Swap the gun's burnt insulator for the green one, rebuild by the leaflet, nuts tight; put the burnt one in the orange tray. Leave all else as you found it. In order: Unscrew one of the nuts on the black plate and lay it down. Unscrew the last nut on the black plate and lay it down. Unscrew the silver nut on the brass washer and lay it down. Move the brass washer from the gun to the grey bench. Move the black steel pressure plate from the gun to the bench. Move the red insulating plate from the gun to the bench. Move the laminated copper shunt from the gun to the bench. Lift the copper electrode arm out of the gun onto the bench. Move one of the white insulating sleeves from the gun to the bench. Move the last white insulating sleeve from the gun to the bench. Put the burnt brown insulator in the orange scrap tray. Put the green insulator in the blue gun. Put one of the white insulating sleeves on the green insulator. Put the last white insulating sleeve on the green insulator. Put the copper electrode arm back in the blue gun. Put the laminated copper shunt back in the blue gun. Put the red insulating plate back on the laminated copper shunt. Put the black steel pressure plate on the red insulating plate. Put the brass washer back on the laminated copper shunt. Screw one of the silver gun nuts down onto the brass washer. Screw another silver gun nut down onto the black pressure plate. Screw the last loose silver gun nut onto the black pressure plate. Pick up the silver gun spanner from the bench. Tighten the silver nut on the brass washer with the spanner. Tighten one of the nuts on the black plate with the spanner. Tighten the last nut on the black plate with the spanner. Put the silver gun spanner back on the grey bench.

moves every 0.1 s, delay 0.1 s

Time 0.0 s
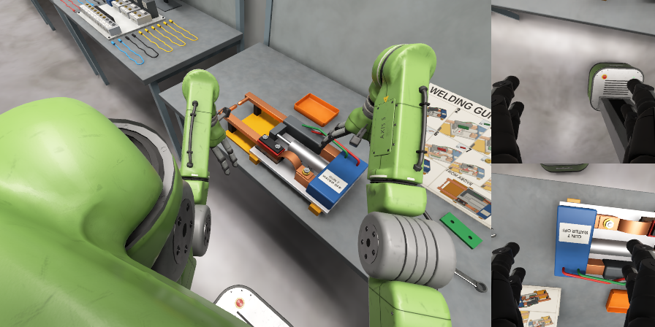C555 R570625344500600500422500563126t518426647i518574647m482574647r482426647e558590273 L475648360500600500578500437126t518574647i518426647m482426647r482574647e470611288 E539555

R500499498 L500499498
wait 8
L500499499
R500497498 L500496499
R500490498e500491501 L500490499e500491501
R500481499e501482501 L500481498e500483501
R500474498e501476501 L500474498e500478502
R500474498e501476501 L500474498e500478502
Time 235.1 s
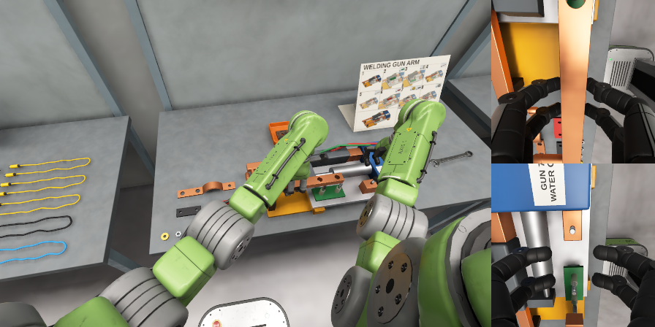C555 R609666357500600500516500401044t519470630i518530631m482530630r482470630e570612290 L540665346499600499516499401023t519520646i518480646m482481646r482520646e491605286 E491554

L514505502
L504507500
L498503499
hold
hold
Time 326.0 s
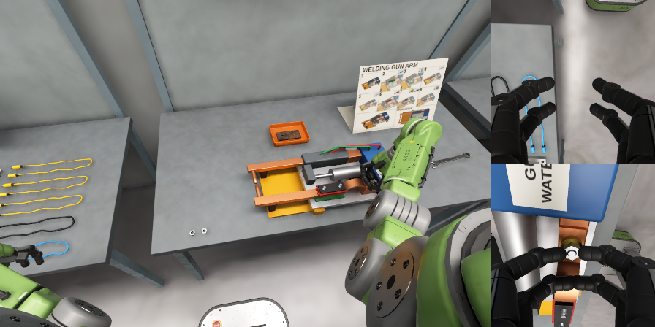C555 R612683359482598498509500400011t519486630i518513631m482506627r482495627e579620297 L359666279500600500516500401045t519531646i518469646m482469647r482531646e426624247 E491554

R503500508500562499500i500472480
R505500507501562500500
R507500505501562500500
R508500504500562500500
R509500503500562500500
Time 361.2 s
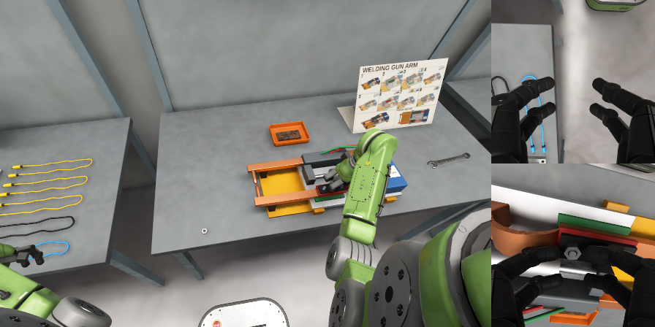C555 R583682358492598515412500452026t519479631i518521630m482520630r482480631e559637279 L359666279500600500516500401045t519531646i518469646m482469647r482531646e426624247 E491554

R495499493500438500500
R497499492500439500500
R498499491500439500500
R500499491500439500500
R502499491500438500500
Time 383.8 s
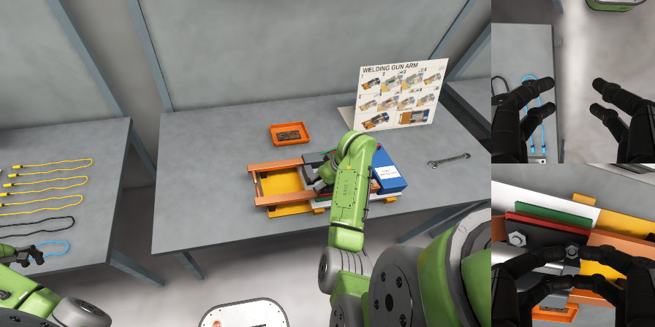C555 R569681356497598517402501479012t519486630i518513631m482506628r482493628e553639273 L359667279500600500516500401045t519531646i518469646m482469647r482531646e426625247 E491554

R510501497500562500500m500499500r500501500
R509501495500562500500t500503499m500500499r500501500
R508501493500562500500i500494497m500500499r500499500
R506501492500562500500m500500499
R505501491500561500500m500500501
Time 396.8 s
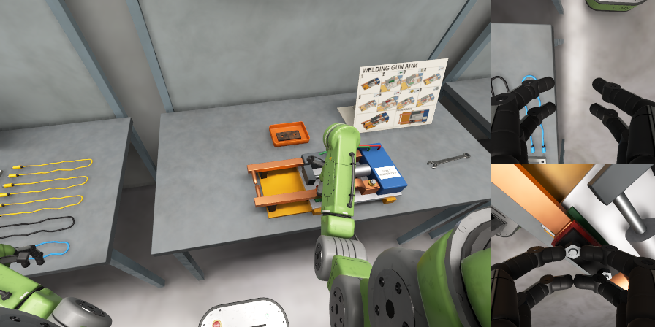C555 R574682349515598491552500586016t519484630i518516631m482508628r482491628e552639281 L359667279500600500516500401045t519531646i518469646m482469647r482531646e426625247 E491554

R502499507500441500500i500508500m500511501r500490501
R500499508500439500500m500509502r500491502
R499499507501439500500i500501500m500506502
R497500507501439500500i500498500
R496500506500439500500t500500501
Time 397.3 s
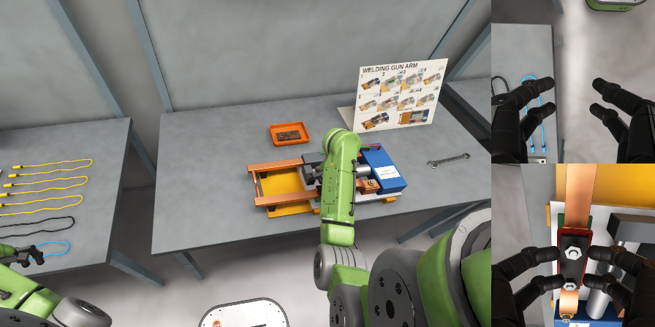C555 R574682354515599508453500588028t519479630i518523631m482519630r482481630e552640275 L359667279500600500516500401045t519531646i518469646m482469647r482531646e426625247 E491554

R495499505500439500500r500499501
R493499503500439500500
R492500501500439500500
R493500499500439500500
R493500498500439501500
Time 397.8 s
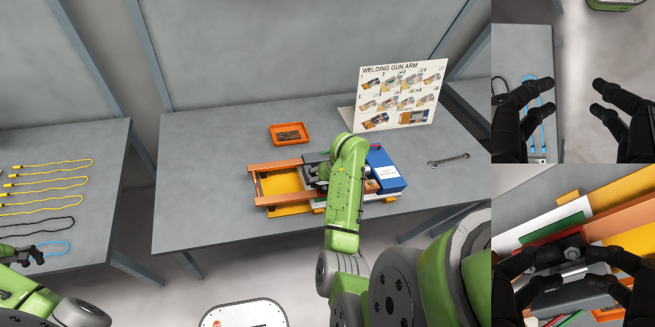C555 R570682356502599517401501511026t519479631i518521631m482520630r482480631e552640273 L359667279500600500516500401045t519531646i518469646m482469647r482531646e426625247 E491554

R493500496500439501500
R494499495501439500500
R495499493501439500500
R496499492500439500500
R498499491500439500500
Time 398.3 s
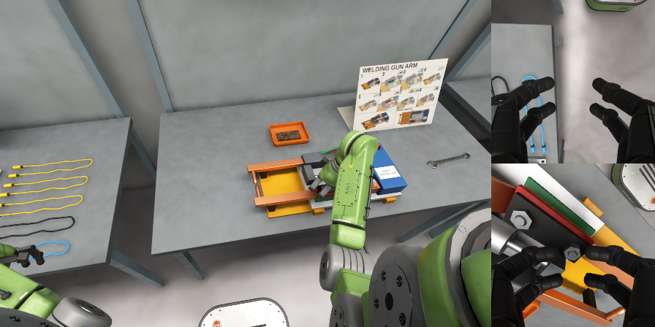C555 R566682354486599510444500417026t519479631i518521631m482520630r482480631e554636275 L359667279500600500516500401045t519531646i518469646m482469647r482531646e426625247 E491554

R499500491500439500500
R501500491500439500500
R503499491500438500500
R505499492500438500500
R506500493500438500500t500503500i500497500m500497500r500503500
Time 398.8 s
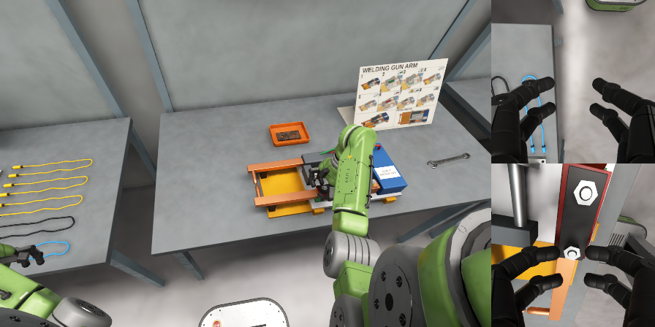C555 R566682350485599492547500412026t519479631i518521631m482520630r482480631e555629280 L359667279500600500516500401045t519531646i518469646m482469647r482531646e426625247 E491554

R507500495500439500500t500505500i500495500m500495500r500505500
R508499496500443500500t500505500i500495500r500505500
R505499497500463500500t500504500i500495500m500495500r500505500
Rt500503500i500495500m500495500r500505500
R501500499500498500500t500503500i500499500r500504500
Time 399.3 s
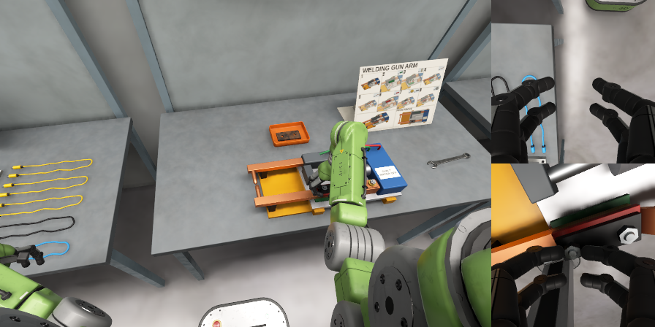C555 R569682347498598483599500490015t519485631i518515631m482515630r482485631e554622282 L359667279500600500516500401045t519531646i518469646m482469647r482531646e426625247 E491554

Rt500499499i500498499m500499499r500502499
R500500499500504500500t500502497i500494496m500496497r500504496
R498500500500524500500t500506495i500488493m500491494r500509493
R495500502500547500500t500510494i500483490m500486491r500514491
R493499504500560500500t499510494i500483490
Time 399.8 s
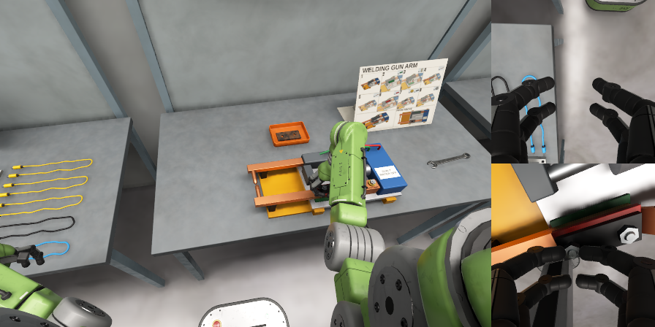C555 R569682347496598483598500478013t519485630i518514630m482509628r482492627e555623283 L359667279500600500516500401045t519531646i518469646m482469647r482531646e426625247 E491554

R494499505500561500500t499512493i500481488m500489493r500511494
R496499506500562500500t500515490i500477484m500485490r500515490
R497500507500562500500i500476483m500484489
R499500507500562500500t500518489i500473482m500481488r500518488
R501500508500562500500
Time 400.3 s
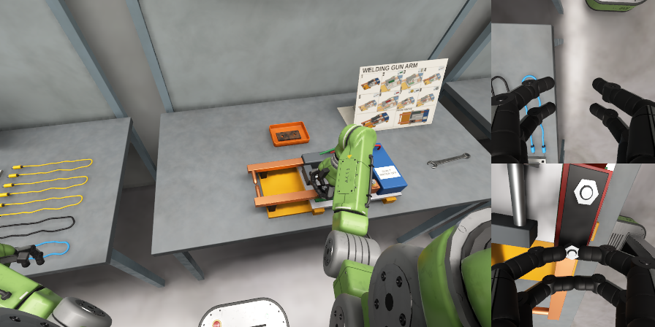C555 R565682351483598497516500401012t519486630i518513630m482506626r482495626e556633279 L359667279500600500516500401045t519531646i518469646m482469647r482531646e426625247 E491554

R503500507500562500500r500519488
R505501506500562500500
R506501505500562500500
R507501504500562500500
R509501502500562500500
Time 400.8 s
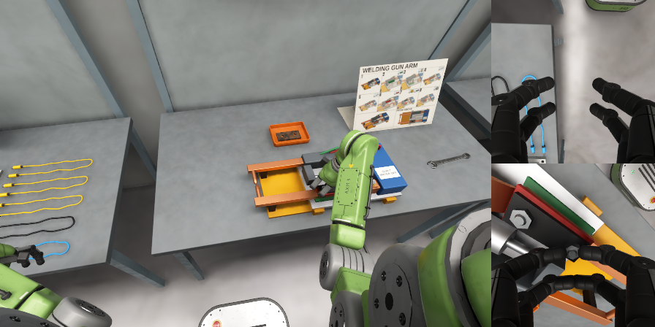C555 R567682355490599514420500440011t518486631i518513631m482506628r482495627e554639274 L359667279500600500516500401045t519531646i518469646m482469647r482531646e426625247 E491554

R509501501500562500500i500473480m500481486r500519486
R509501499500562500500
R509501497500562500500
R509501495500562500500
R508501493500561500500
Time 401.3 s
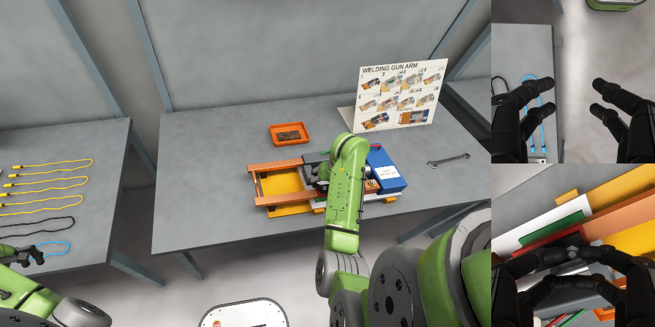C555 R572682356507599516410500544011t518486631i518513631m482506628r482495627e552641274 L359667279500600500516500401045t519531646i518469646m482469647r482531646e426625247 E491554

R506501492500562500500
R505501491500560500500
R503501491500550500500
R502501493499539500500i499472479
R501501493499533500500
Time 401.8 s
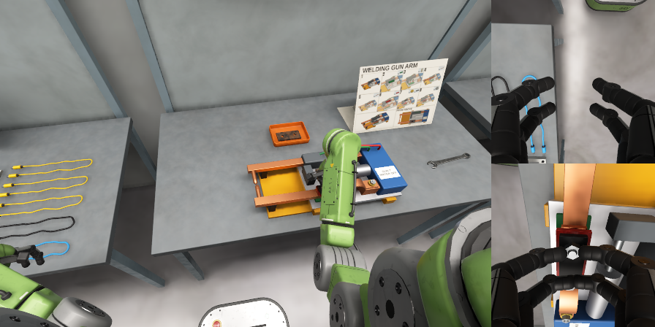C555 R575682352517598503488499599011t518487631i518514631m482506628r482495627e552640278 L359667279500600500516500401045t519531646i518469646m482469647r482531646e426625247 E491554

R501501493500532500500
R500501494500532500500
R499501494500532500500
R499501494499532500500i499472478
R499501494499531500500i499472478
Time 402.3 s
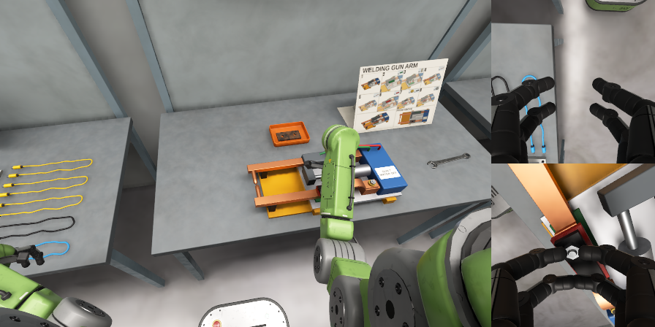C555 R574682350516599494537500593011t517486631i518514631m482506628r482495627e552640280 L359667279500600500516500401045t519531646i518469646m482469647r482531646e426625247 E491554

R499501495500520500500i499472478
Ri499472479
R500501498500502500500i498472478
Ri498472478
Ri498472478
